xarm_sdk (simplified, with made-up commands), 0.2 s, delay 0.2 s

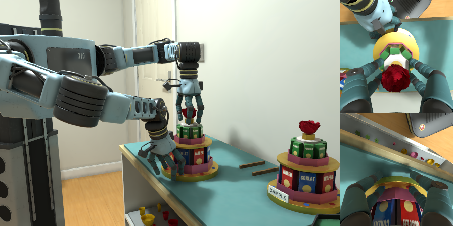R 383 112 40, 11 27 -95, -92 39 0, 54, tips 19 -35 131, 19 35 131, -19 35 131, -19 -35 131. L 424 207 200, 1 0 -100, -67 74 -1, 50, tips 18 33 131, 19 -33 131, -19 -33 131, -19 32 131. Base. Camera 724 -736 398, -36 92 -18, 93 36 -2
right.set_servo_cartesian([383.1, 111.7, 39.7, 180.0, 17.3, -112.7])
right.set_gripper_position(412)
right.move_thumb(18.5, -35.3, 130.9)
right.move_index(18.6, 35.0, 130.6)
right.move_middle(-18.6, 35.0, 131.3)
right.move_ring(-18.6, -34.8, 131.3)
left.set_servo_cartesian([423.7, 206.9, 200.0, -179.7, 0.3, -138.1])
left.set_gripper_position(378)
left.move_thumb(18.5, 33.1, 130.8)
left.move_index(18.6, -32.8, 131.0)
left.move_middle(-18.6, -32.6, 131.1)
left.move_ring(-18.6, 32.5, 131.3)
base.move(0.0, 0.0, 0.0)

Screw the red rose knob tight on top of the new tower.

right.set_servo_cartesian([383.3, 111.3, 36.9, 179.7, 17.0, -112.9])
right.set_gripper_position(413)
right.move_thumb(18.5, -35.5, 131.0)
right.move_index(18.6, 35.4, 130.6)
right.move_middle(-18.6, 36.5, 131.0)
right.move_ring(-18.6, -37.7, 132.1)
left.set_servo_cartesian([424.1, 206.5, 226.0, -179.7, 0.3, -138.1])
left.set_gripper_position(334)
left.move_thumb(18.5, 30.9, 130.8)
left.move_index(18.6, -30.5, 130.9)
left.move_middle(-18.6, -30.2, 131.0)
left.move_ring(-18.6, 30.1, 131.2)
